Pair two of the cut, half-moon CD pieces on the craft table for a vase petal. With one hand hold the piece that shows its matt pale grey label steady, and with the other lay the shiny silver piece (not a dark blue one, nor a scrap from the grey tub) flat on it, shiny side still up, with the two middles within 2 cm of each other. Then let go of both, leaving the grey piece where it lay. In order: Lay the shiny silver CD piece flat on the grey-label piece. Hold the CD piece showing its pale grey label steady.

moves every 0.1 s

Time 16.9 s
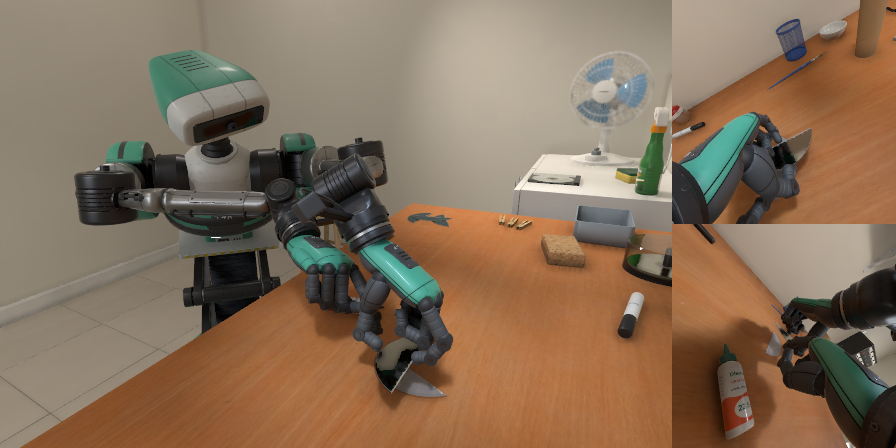C517 R499575374505590457561463430000t533578594i528610622m505540564r490537559l478537555e397539427 L516574351487598483415498553022t517479607i517428607m506457568r490458560l479460554e513533457

R505515496 L502508499500500499500
R504518496 L502508499
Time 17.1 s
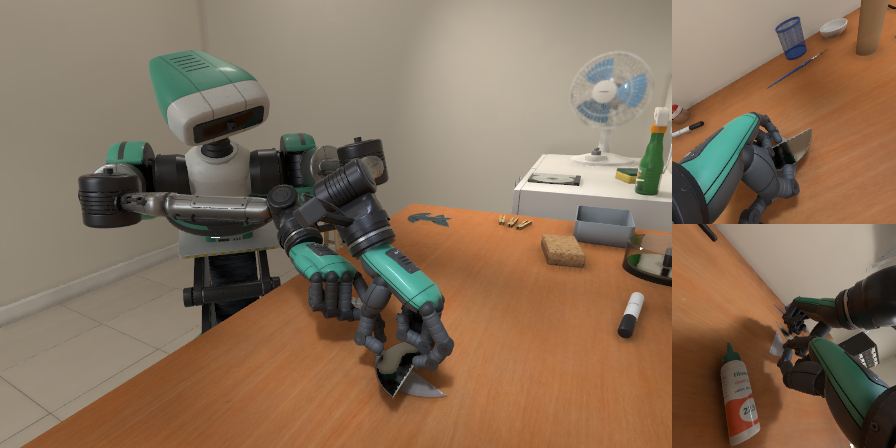C517 R500578373505590457561463430000t533578594i528610622m505540564r490537559l478537555e398541427 L517576350488598483415499553022t517479607i517428607m506457568r490458560l479460554e513533457

R503517498 L501508500
R501515499 L501506500
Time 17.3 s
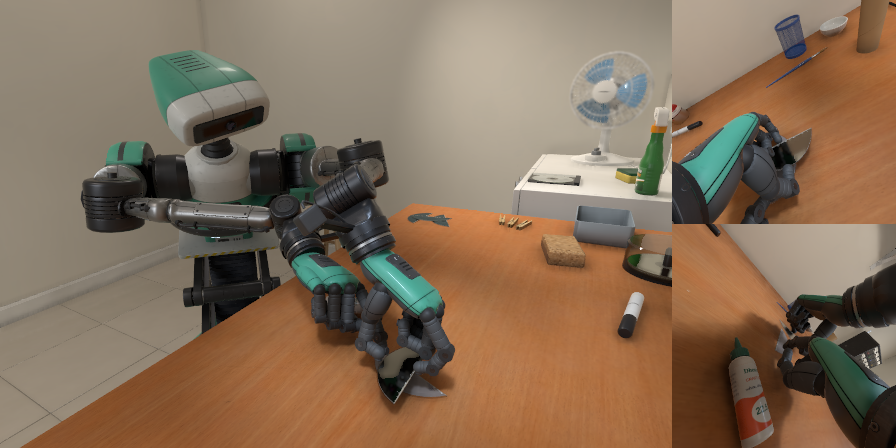C517 R501582372505590457561463430000t533578594i528610622m505540564r490537559l478537555e399543428 L517578350488598483415499553022t517479607i517428607m506457568r490458560l479460554e513534457

R500509500 L500503500
R500506500
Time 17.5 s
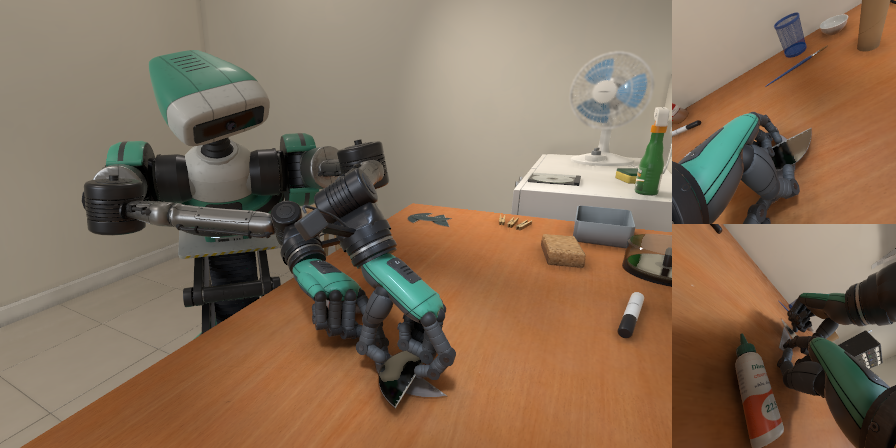C517 R501584372506590457561463430000t533578594i528612621m505540564r490537559l478537555e399544428 L517578350488598483415499553022t517479607i517428607m506457568r490458560l479460554e513534457

R500505500 L500500500
Ri501497501
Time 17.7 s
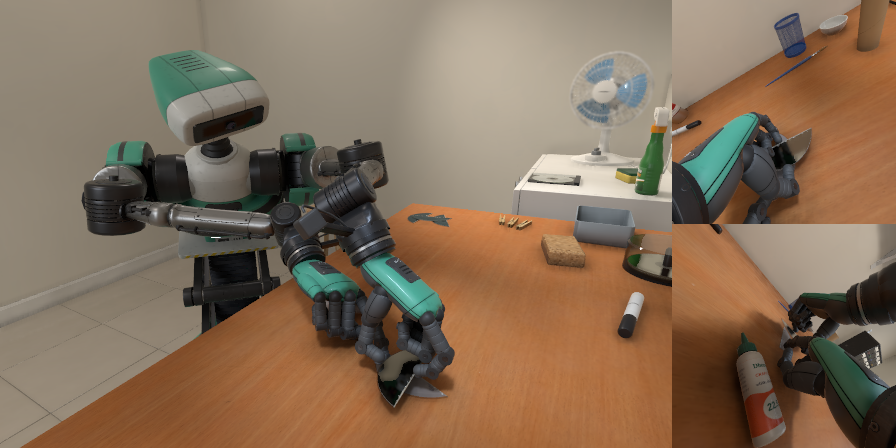C517 R501584372506590457561462431000t532578594i528612621m505540564r490537559l478537555e399544428 L517578350488598483415499553022t517479607i517428607m506457568r490458560l479460554e513534457

hold
Ri501496501
Rt500499501
Ri502495502
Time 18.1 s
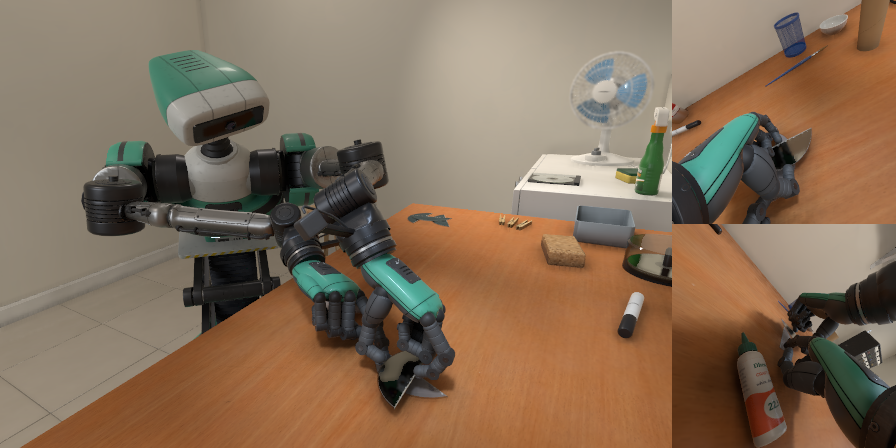C517 R501584372507590457561462430000t533578594i529612621m505540564r490537559l478537555e399544428 L517578350488598483415499553022t517479607i517428607m506457568r490458560l479460554e513534457

Rt501499502
Ri502494502
L501500499
Ri501494502
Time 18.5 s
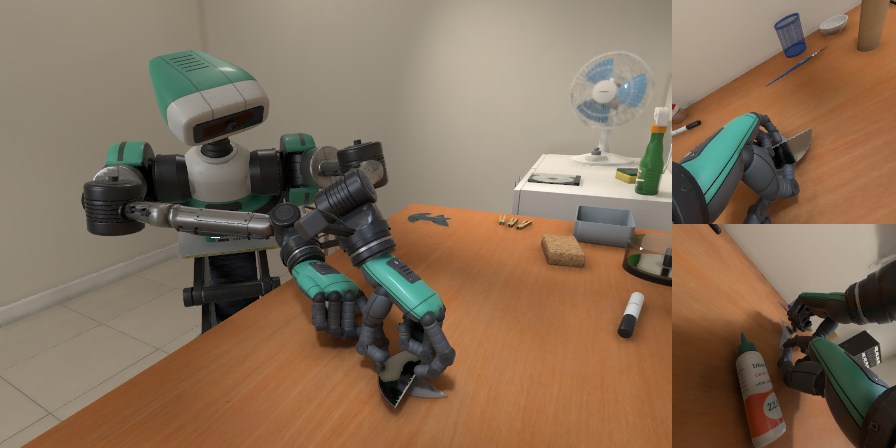C517 R501584372507590457561462430000t533578594i529611621m505540564r490537559l478537555e399544428 L517578350488598483415499553022t517479607i517428607m506457568r490458560l479460554e513534457

hold
Ri501494502
L500500500
Ri501493503 L500502502
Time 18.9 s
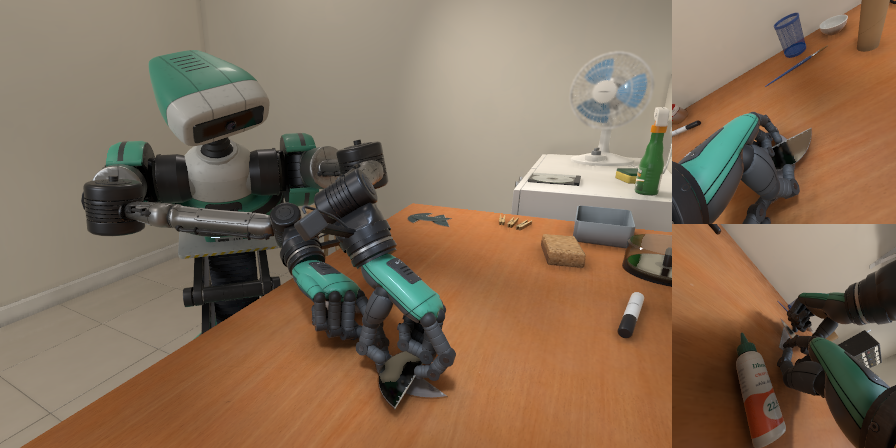C517 R501584372507590457561462430000t533578595i529611621m505540564r490537559l478537555e399544428 L517578350488598483415499553022t517479607i517428607m506457568r490458560l479460554e513534457

R500502501t500499501 L501505504
Ri500493503 L501509506
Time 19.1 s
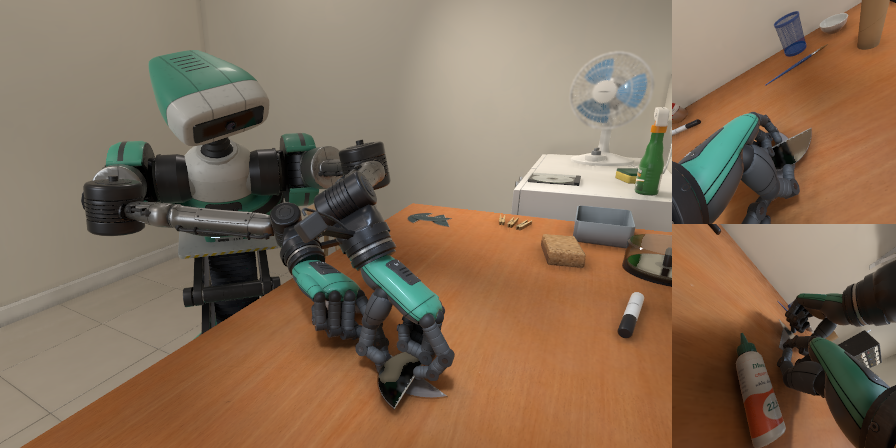C517 R501584372507590457561462430000t533578595i529611621m505540564r490537559l478537555e399544428 L517580351488598483415499553022t517479607i517428607m506457568r490458560l479460554e514535458

L501512505
Rt500500499 L500512504
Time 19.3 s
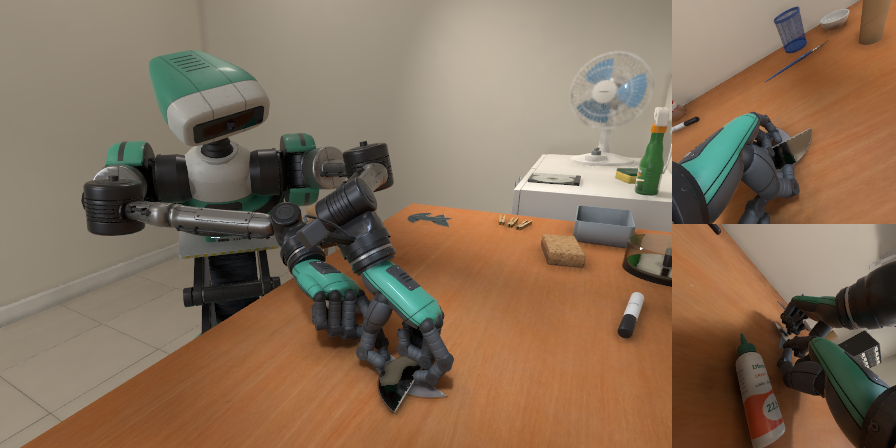C517 R501583372507590456561462430000t533578595i529610621m505540564r490537559l478537555e399544428 L517582352488598483416499554022t517479607i517428607m506457568r490458560l479460554e516535459

L500509502
L500505501
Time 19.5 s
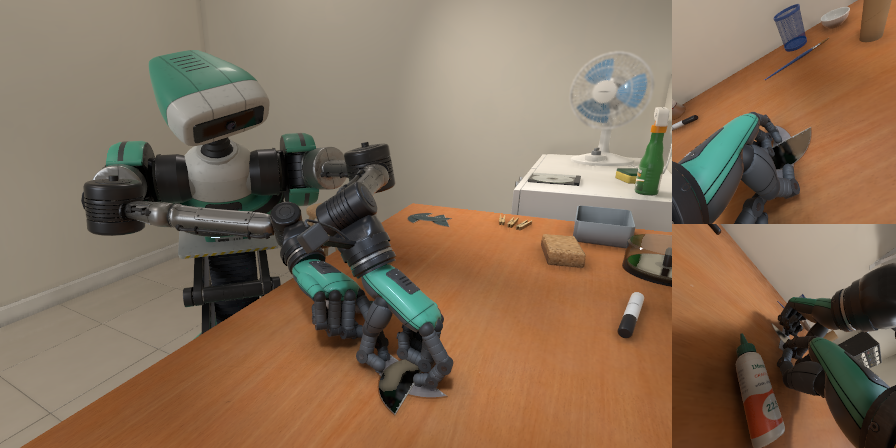C517 R501583372506590456561462430000t533578594i529610621m505540564r490537559l478537555e399544428 L517583352488598482415499553022t518479606i517428607m506457568r490458560l479460554e516536459

Ri501494502 L500504500
hold
Li501504500
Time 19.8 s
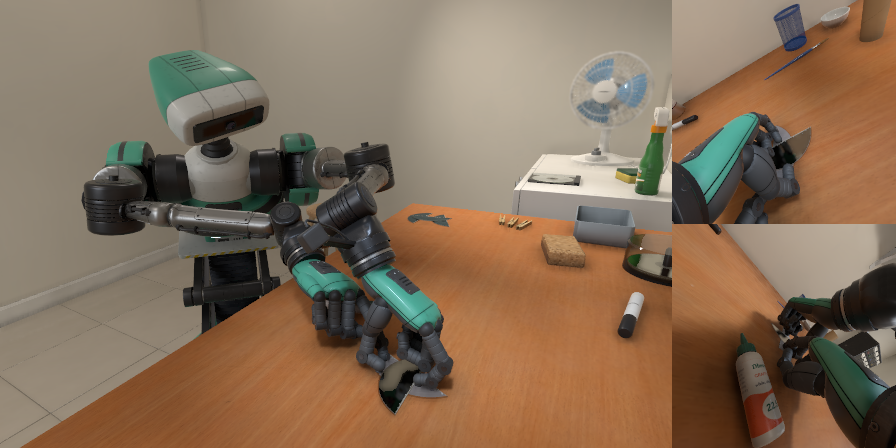C517 R501583372506590456561462430000t533578594i529611621m505540564r490537559l478537555e399544428 L517583352488598482415499553022t518479606i517428607m506457568r490458560l479460554e516536459

Lt499497500m500499499
Lt499498500l500500499
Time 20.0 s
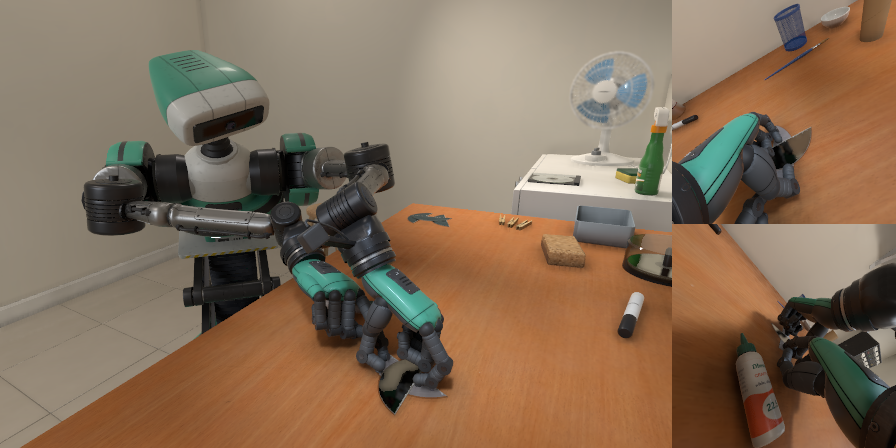C517 R501583372506590456561462430000t533578594i529611621m505540564r490537559l478537555e399544428 L517583353488598482415499553022t518479606i517428607m506456567r490458560l479460554e516536459

L500502500t500499500i500501500m500500499l500500499
Ri501494501 L500501500t500501500i500499500m500501501l500500501
L500499500i500498500l500500501
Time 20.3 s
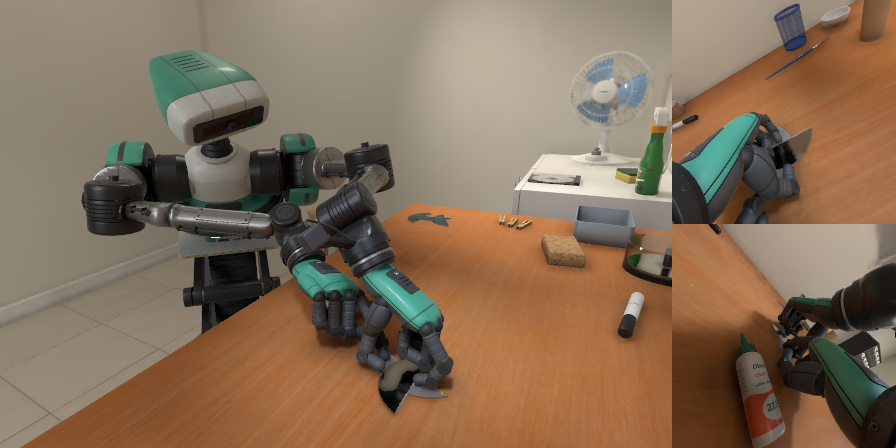C517 R501584372506590457561462430000t533578594i529611621m505540564r490537559l478537555e399544428 L517583353488598483415499553022t518479606i517428607m506457567r490458560l478460554e516536459

Ri500493502 L500497500t499503500i499497500
L500495500t499503500i499496500
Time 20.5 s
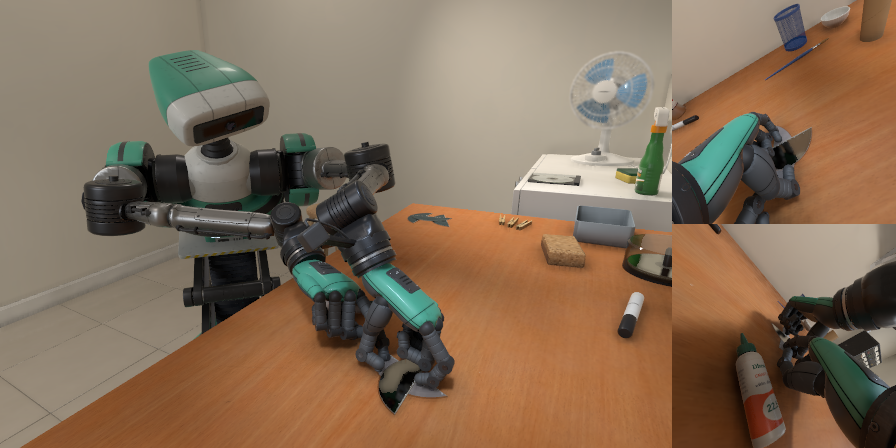C517 R501584372506590457561462430000t533578594i529610621m505540564r490537559l478537555e399544428 L517582353488598483415499553025t517481606i517426607m506457568r490458560l478460555e516536459

R500502501i500492502 L500492500t498507503i498494503m500500502r500500502l501500501
R500501500 L499485500i499495503m500500504l501500502
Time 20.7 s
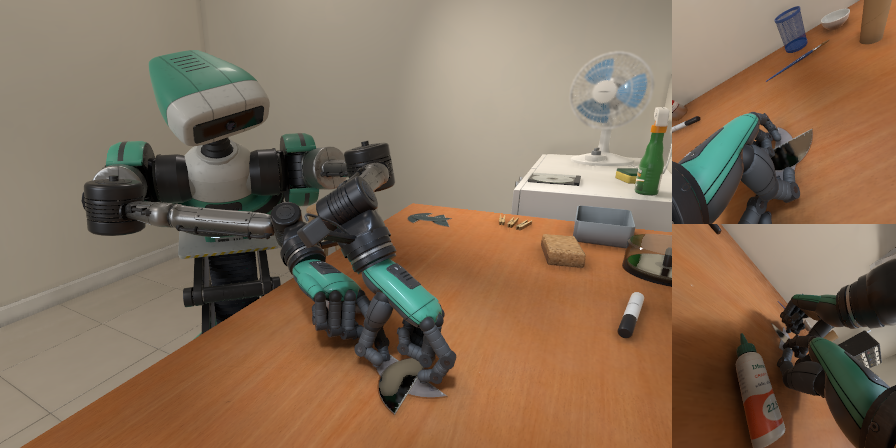C517 R501583372506590457561462430000t533578594i529609621m505540564r490537559l478537555e399544428 L517581353488598483415499553030t516485608i516422609m506457569r490458561l478460555e516535459

R501499499i500492502 L499477501m500500505l500500503
R501497499 L500466504r500500502l500500502
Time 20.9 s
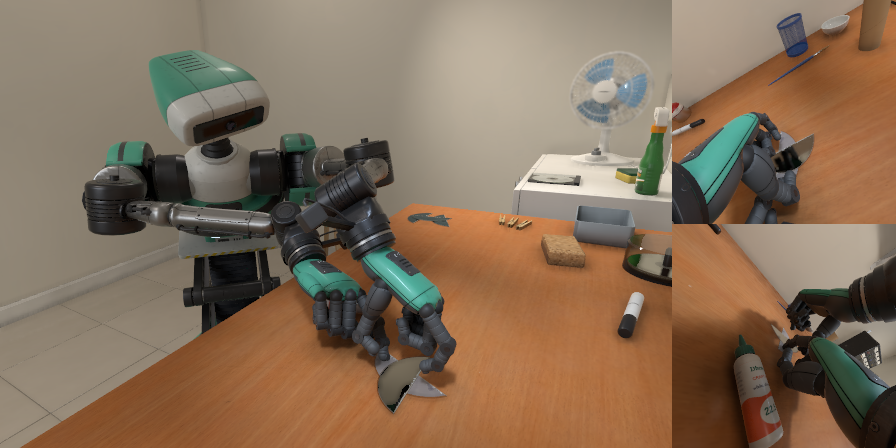C517 R502583371506590457561462430000t533578594i529607621m505540564r490537559l478537555e399544428 L517576353488598483415499553034t516487609i515420610m506457572r490458562l478460557e516534459

R501495499i500495502 L501458505m500500503r500500502l500500502
R501490500 L500455506r500500502e496479503
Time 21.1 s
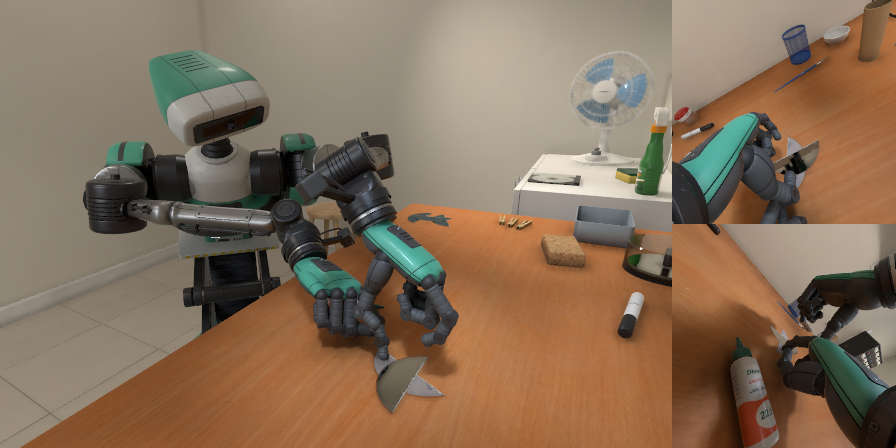C517 R502582371506590457561463430000t533578594i529604623m505540564r490537559l478537555e400543428 L517567354488598483415499553034t516487609i515420610m506457574r490458563l478460558e516531460

R500485501i500499501 L499458505e493480501
R494477508i500503500 L500465504r500501501l501500501e493483501
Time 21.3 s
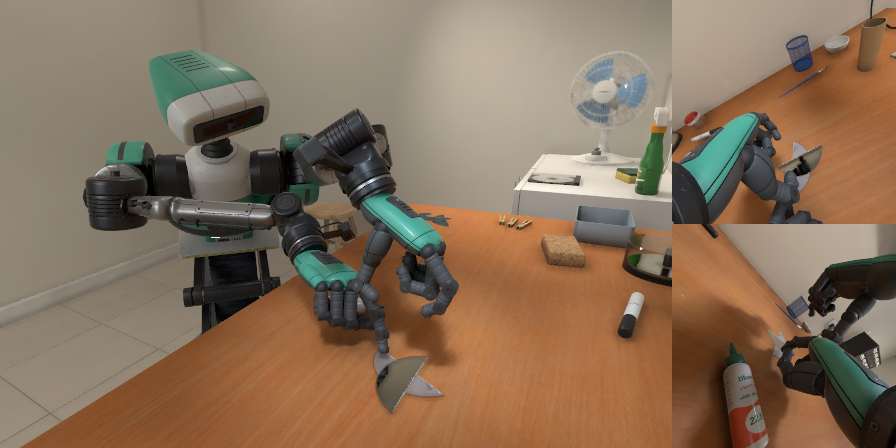C517 R502579372506590457561463430000t533578594i529604623m505540564r490537559l478537555e400542428 L517558355488598483415499553034t516487609i515420610m506457574r490458564l478460558e515526460

R488473516i500506499 L500475503e494490499
R482469522i500505498 L500487501r500501501l501501501
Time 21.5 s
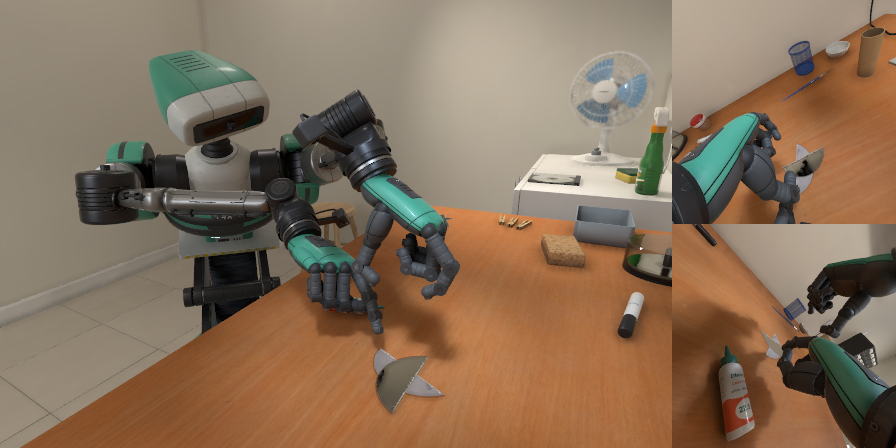C517 R499573375506590457562463430000t533578594i529608622m505540564r490537559l478537555e397539427 L517554355488598483415499553034t516487609i515420610m506457574r490459565l479460559e514524460

R480468525 Lr500501501
R480472525 L500500500
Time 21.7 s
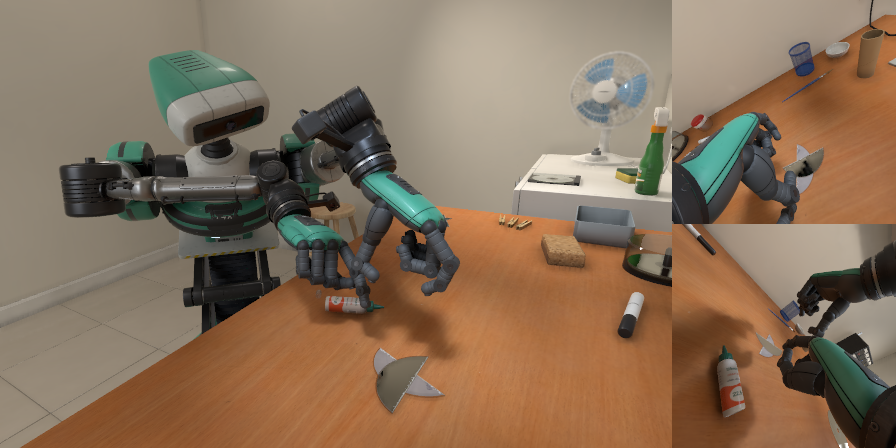C517 R495567380506590457561463431000t533578594i529609621m505540564r490537559l478537555e392535426 L517554355488598483415499553034t516487609i515420610m506457574r490459565l479461560e513524460

R483479523i500501500 L500500500500501500500
R487486517 Lr500500501
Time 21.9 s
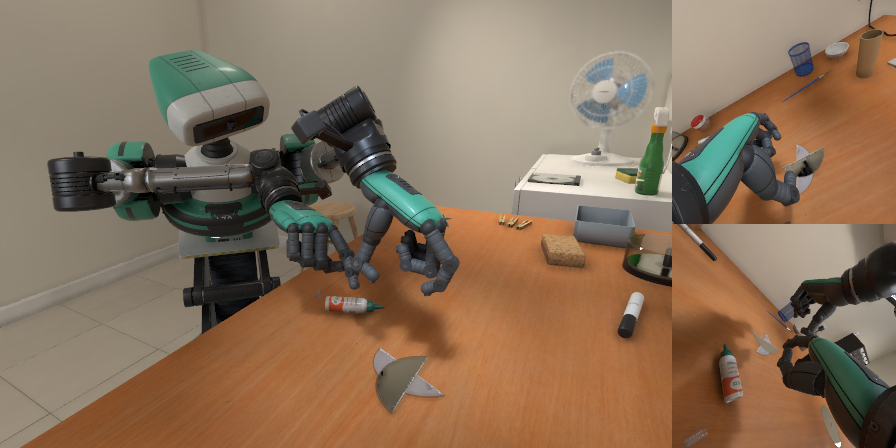C517 R492563385506590457561463431000t533578594i529610621m505540564r490537559l478537555e388533425 L517554355488598483416499554034t516487609i515420610m506457574r490460565l479461560e513524460

R491492511
R495497505
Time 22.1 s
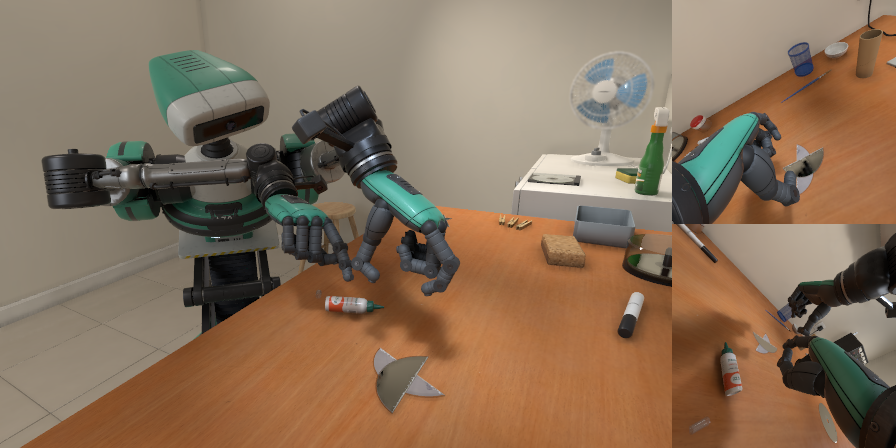C517 R490562386506590457562463430000t533578594i529610621m505540564r490537559l478537555e386532425 L517554355488598483416499554034t516487609i515420610m506457574r490460566l479461560e513524460

R499499502
hold
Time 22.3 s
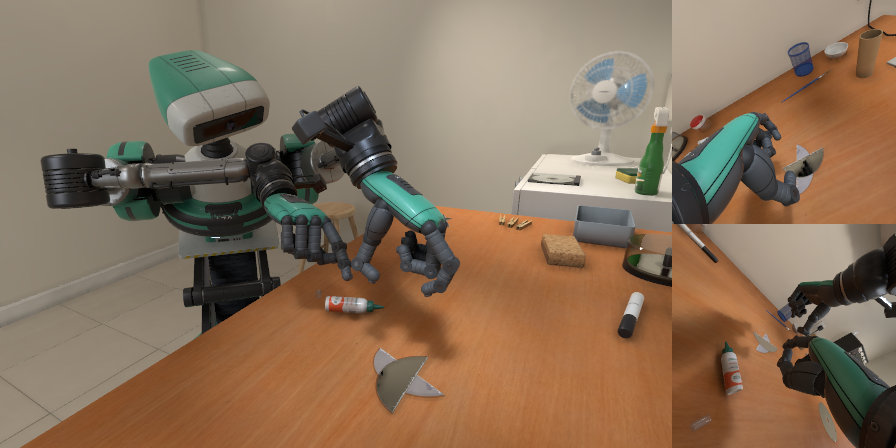C517 R490562387506590457562463430000t533578594i529610621m505540564r490537559l478537555e386531425 L517554355488598483416499554034t516487609i515420610m506457574r490460566l479461560e513524460

hold
hold
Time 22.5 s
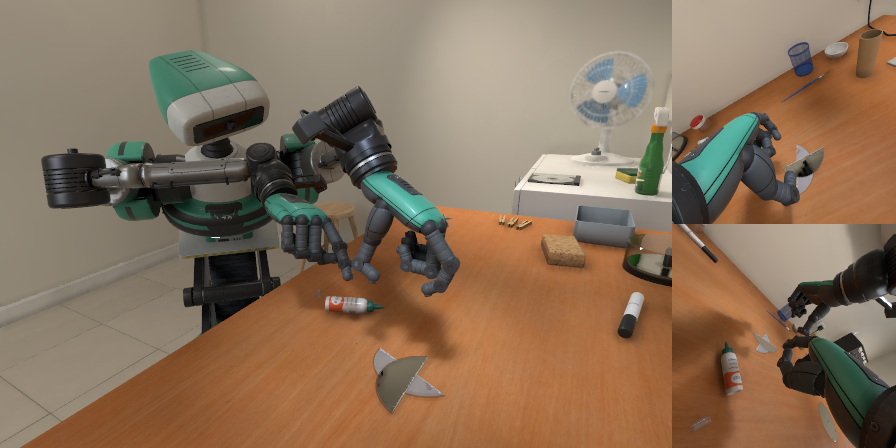C517 R490562387505590457562463430000t533578594i529610621m505540564r490537559l478537555e386531425 L517554355488598483416499554034t516487609i515420610m506457574r490460566l479461560e513524460

hold
hold
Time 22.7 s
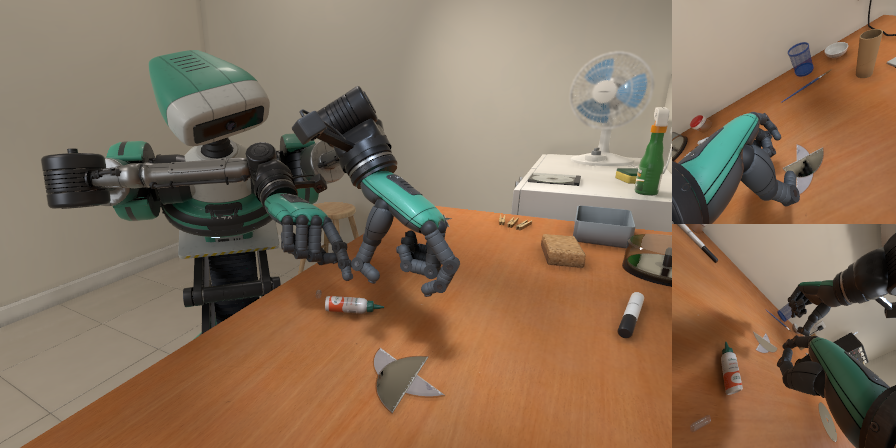C517 R490562387505590457562463430000t533578594i529610621m505540564r490537559l478537555e386531425 L517554355488598483416499554034t516487609i515420610m506457574r490460566l479461560e513524460

hold
hold
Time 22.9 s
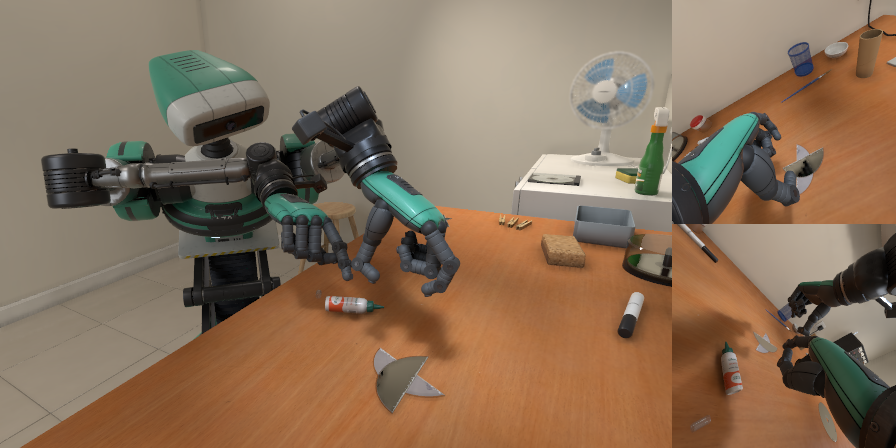C517 R490562387505590457562463430000t533578594i529610621m505540564r490537559l478537555e386531425 L517554355488598483416499554034t516487609i515420610m506457574r490460566l479461560e513524460

hold
hold
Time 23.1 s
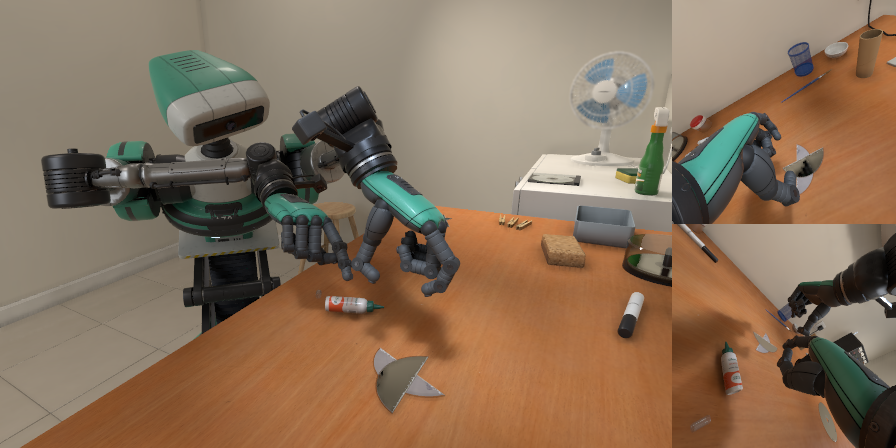C517 R490562387505590457562463430000t533578594i529610621m505540564r490537559l478537555e386531425 L517554355488598483416499554034t516487609i515420610m506457574r490460566l479461560e513524460

done
